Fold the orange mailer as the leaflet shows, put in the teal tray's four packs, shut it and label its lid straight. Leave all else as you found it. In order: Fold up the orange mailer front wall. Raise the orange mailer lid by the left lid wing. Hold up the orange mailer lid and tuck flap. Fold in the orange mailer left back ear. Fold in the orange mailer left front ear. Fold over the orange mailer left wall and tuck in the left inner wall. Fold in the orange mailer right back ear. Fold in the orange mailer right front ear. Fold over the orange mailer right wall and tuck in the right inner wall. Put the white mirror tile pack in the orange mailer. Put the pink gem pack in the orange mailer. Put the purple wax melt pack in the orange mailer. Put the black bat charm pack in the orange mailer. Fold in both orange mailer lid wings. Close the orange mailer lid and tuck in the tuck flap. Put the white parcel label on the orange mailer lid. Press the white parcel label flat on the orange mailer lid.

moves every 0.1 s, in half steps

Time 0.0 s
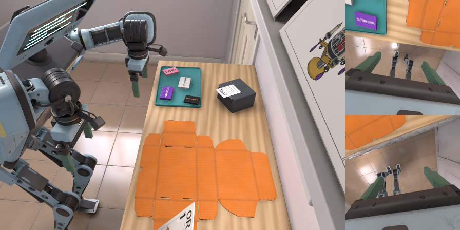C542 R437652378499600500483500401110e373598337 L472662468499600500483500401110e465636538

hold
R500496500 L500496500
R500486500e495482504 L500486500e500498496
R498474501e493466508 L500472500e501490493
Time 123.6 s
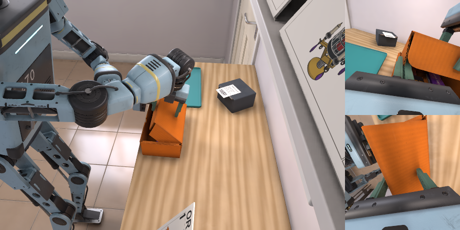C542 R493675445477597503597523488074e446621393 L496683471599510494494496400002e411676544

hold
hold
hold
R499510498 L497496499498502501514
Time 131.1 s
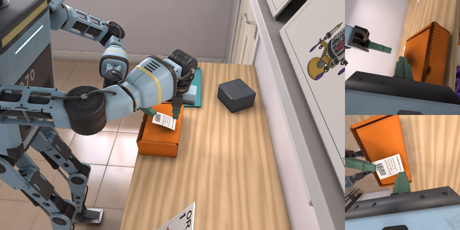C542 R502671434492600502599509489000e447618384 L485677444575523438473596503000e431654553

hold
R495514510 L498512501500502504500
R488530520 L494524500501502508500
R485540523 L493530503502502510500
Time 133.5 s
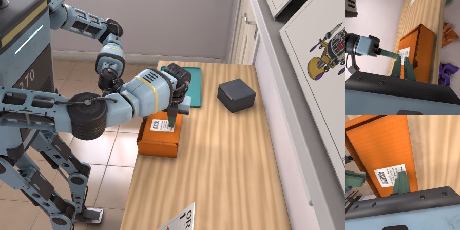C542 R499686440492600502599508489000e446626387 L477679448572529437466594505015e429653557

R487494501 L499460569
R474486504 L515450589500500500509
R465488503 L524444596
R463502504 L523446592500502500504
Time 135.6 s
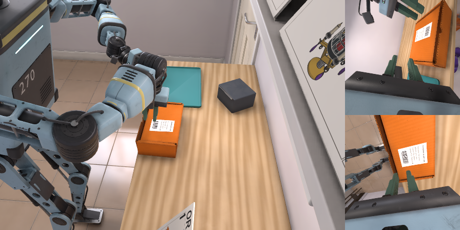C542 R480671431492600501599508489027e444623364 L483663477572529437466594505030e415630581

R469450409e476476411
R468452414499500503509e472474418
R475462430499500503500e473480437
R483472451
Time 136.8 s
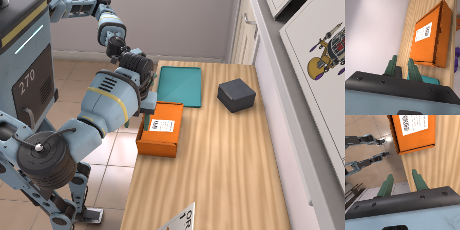C542 R472659410491600501599509489050e437617344 L483663477572529437466594505030e415630581

hold
hold
hold
hold
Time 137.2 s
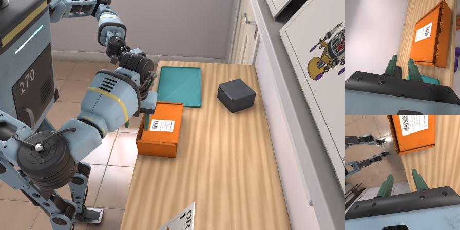C542 R472659410491600501599509489050e437617344 L483663477572529437466594505030e415630581

done
